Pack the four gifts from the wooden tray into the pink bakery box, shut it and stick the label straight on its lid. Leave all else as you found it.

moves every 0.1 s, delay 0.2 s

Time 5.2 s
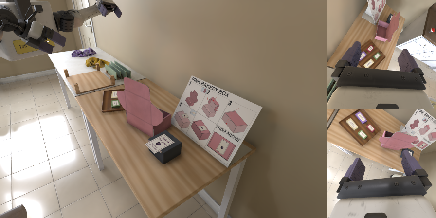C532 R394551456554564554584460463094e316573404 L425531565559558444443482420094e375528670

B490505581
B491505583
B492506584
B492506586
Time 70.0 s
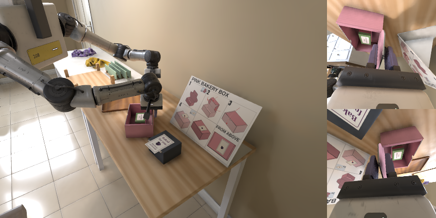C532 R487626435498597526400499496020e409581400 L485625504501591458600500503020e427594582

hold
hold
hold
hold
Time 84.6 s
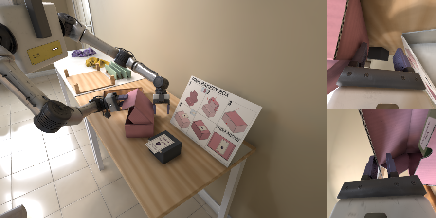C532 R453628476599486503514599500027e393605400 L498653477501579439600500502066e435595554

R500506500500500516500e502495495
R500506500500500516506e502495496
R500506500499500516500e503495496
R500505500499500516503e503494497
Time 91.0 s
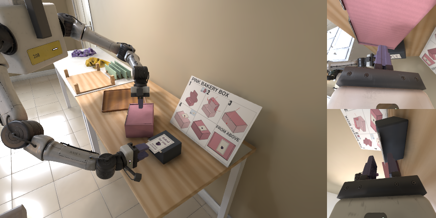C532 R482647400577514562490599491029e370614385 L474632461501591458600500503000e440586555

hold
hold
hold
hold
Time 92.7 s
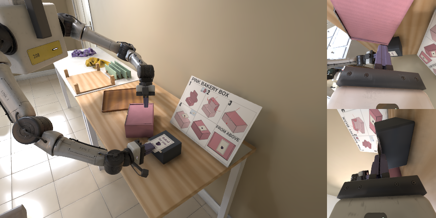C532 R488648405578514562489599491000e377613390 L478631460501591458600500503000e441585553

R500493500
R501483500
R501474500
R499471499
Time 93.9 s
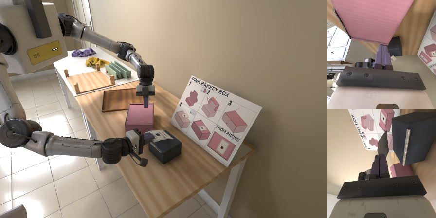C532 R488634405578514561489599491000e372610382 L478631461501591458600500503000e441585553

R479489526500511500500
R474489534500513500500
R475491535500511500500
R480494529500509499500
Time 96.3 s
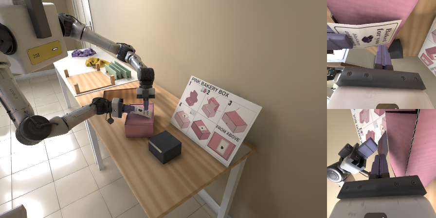C532 R460638464599514503486599500000e373617394 L478638460501591458600500502000e440588552

R498508500 L501516501
L500512500
L500506499
R500500500500500500513 L500505500
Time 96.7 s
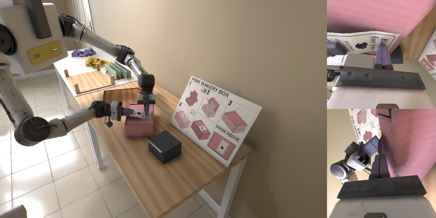C532 R459642464599514503486599500000e372619394 L478644461501591458600500503000e439590551

hold
hold
hold
hold
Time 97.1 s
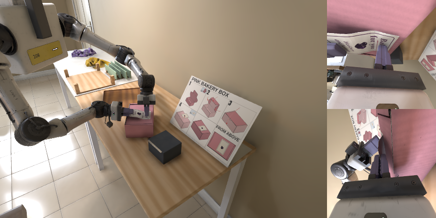C532 R459642464599514503486599500012e372619394 L478645460501591458600500503000e439590551

hold
hold
hold
R493499500
R485498500
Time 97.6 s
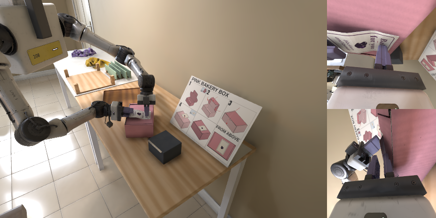C532 R459642464599514503486599500013e372619394 L478645460501591458600500503000e439590551

R479498500e491501493
R475498500e490501493
R476498501e489501494
R482498500e491501495
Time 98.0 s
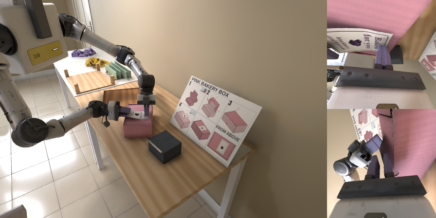C532 R453641464599513503487599499013e368619392 L478644460501591458600500503000e439590551

R492498500
hold
hold
hold
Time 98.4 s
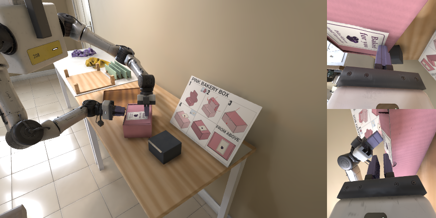C532 R448640464599514503486599500013e366620391 L478644460501591458600500503000e439590551

R495493498500501500506 L497498500
R489486495500501500519 L492493500
R488485491 L480493498
R492487488500500500532 L471498498500499500500
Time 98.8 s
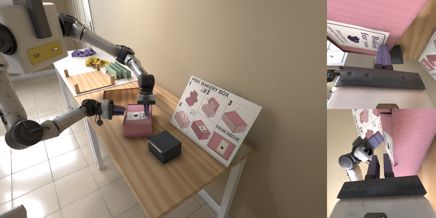C532 R446637463599514502486599500013e365619389 L477643460501591458600500503000e439590551

R494489487 L473503498
R495491488500500500527 L482505499500499500500
R497493488 L492507499
R497493488500500500523 L497508500
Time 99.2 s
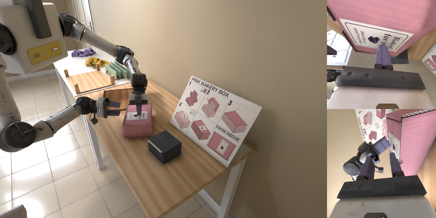C532 R443633458599514502486599500049e362617383 L467644460502591458600500504000e437592555

R497493487 L500506500
R496493487500500500518e498491486 L499503500
R496493487 L494498500
R497493488500500500514 L487493499
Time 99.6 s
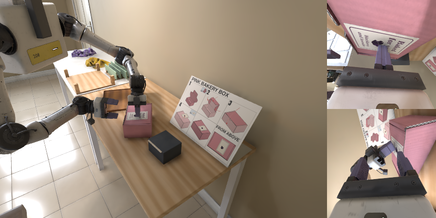C532 R441630453599514502486599500081e360614378 L466645460502591458600500504000e437593555

R496494489 L479494499
R497495491 L476500500
R498497495 L483507500
L493510499
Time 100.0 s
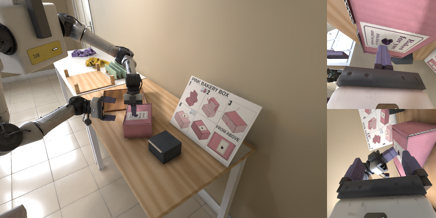C532 R440627448599514502486599500094e359611374 L458643459502591458600500504000e436594557

R501500500
L500502500500500500511
R500500499 L500493500
L499484500500500500525e506491503
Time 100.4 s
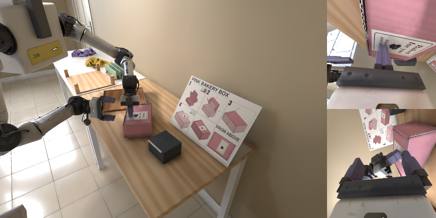C532 R440627448599514502486599500094e358611373 L456645459502591458600500504000e435595557

L498477503
L497478508500500500531
L495481511
L493484512500500500527
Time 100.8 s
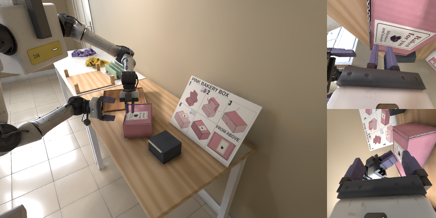C532 R440627447599514502486599500094e358611373 L456637461502591458600500504027e437591560

L493485512
L494485512500500500524
L494485513
L493485513500501500521
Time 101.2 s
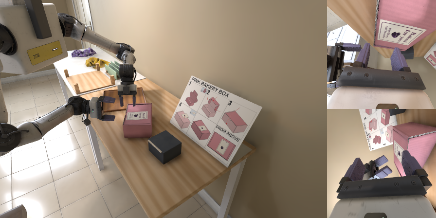C532 R440627447599514502486599500094e358611373 L453631466502591458600500505063e437588566

L493485513
L493485512500500501516
L494487511
L495489509500500500500
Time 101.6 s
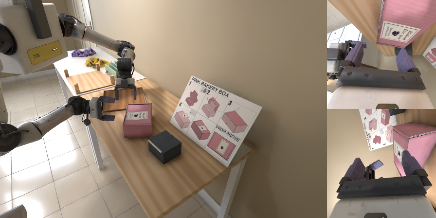C532 R440627447599514502486599500094e358611373 L450624471502591458600500504092e437585572

L497494505
hold
hold
hold
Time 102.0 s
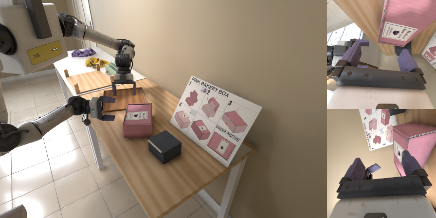C532 R440627447599514502486599500094e358611373 L448621474502591458600500504094e437584574

hold
hold
hold
hold
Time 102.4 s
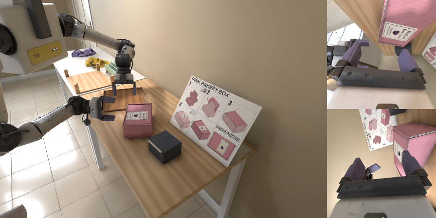C532 R440627447599514502486599500094e358611373 L448621474502591458600500504094e437584574

hold
hold
hold
hold
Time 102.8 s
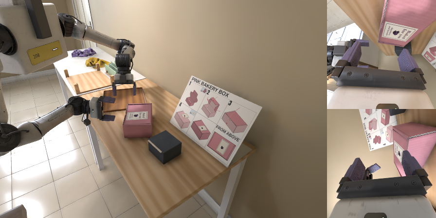C532 R440627447599514502486599500094e358611373 L448621474502591458600500504094e437584574

done
